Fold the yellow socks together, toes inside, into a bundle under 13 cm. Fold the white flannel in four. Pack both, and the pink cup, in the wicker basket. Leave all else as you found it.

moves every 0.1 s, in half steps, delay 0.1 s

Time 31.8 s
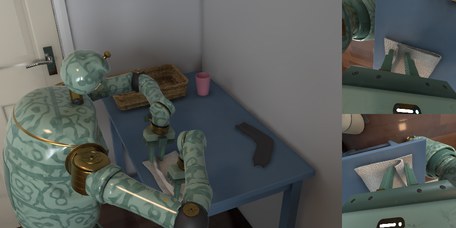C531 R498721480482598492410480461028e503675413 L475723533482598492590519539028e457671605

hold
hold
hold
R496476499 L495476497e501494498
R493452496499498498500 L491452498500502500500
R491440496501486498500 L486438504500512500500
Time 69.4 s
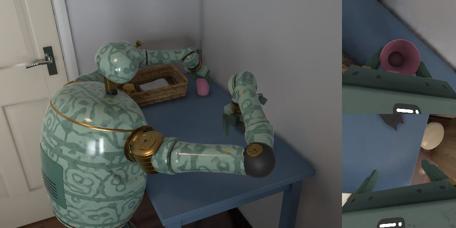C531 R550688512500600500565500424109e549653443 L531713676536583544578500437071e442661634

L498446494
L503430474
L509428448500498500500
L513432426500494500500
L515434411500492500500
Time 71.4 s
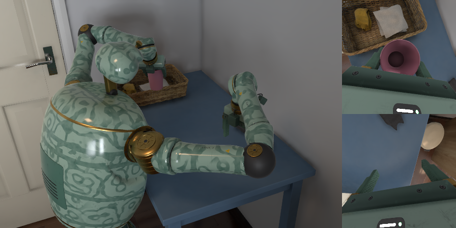C531 R550688512500600500565500424109e549653443 L472678631510582556599499484071e405630636

L389496510499476502500
L406496544499478502500
L432496577498482501500
L455498600500488500500
L470500604502490501500e456546506
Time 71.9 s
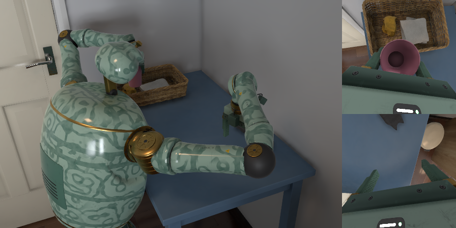C531 R550688512500600500565500424109e549653443 L448677641499583556600499502071e383635636

L481498588502492501500
L486498564
L493498535
hold
hold
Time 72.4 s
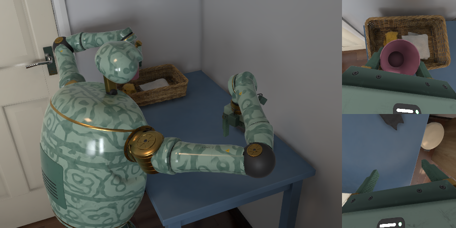C531 R550688512500600500565500424109e549653443 L444677658496583556600500506071e375642636

hold
L498526501
L499552502
L499574504
L499584502
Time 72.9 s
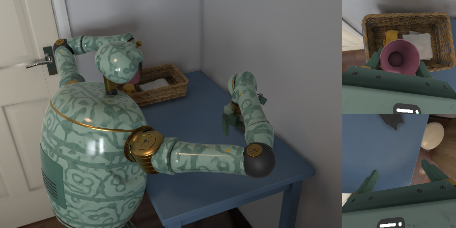C531 R550688512500600500565500424109e549653443 L444685659496582557600500506071e375645637

L498586501
L498582499
L499566498
L499548498499500498500
L499536498
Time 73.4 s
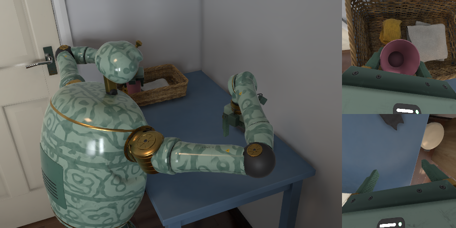C531 R550688512500600500565500424109e549653443 L444706659496582557600500506071e375653639

L500530500500500500521
L500518500
hold
L498500499
hold
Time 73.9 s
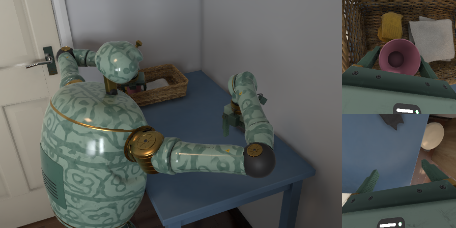C531 R550688512500600500565500424109e549653443 L444711659496582557600500506092e375655640

hold
hold
L500472500
L499444498
L499424498
L501416498500500500503
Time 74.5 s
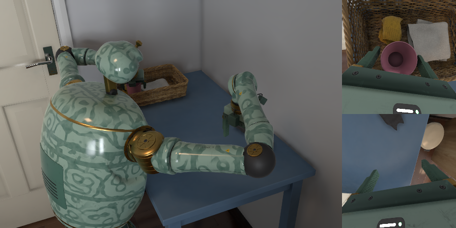C531 R550688512500600500565500424109e549653443 L444706659496582556600500506092e375654639

L512416491
L528418480500500500506
L551422465
L570428452501500502506
L578432445
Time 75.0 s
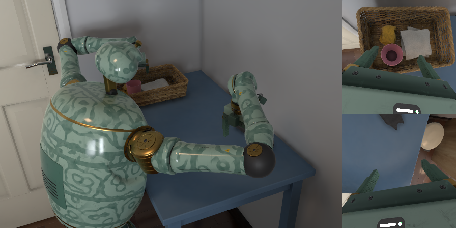C531 R550688512500600500565500424109e549653443 L450684655497583556600500506101e381643638

L577436448500500500503
L563448456
L545462467
L522480483
hold
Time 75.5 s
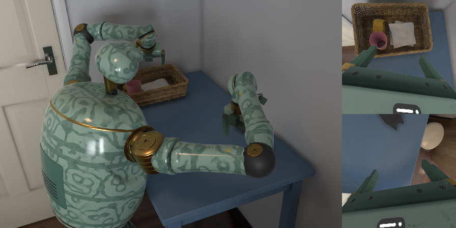C531 R550688512500600500565500424109e549653443 L468669643496582556600501507110e402628635

L500500500
hold
hold
hold
hold
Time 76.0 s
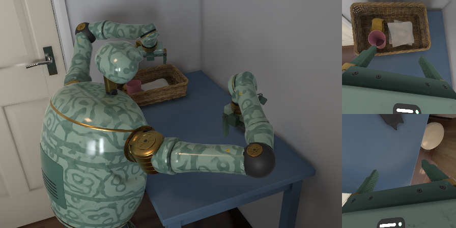C531 R550688512500600500565500424109e549653443 L469669642496583556600500506110e403627635

hold
hold
hold
hold
hold
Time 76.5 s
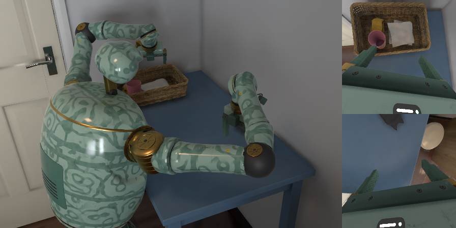C531 R550688512500600500565500424109e549653443 L469669642496583556600500506110e403627635

done
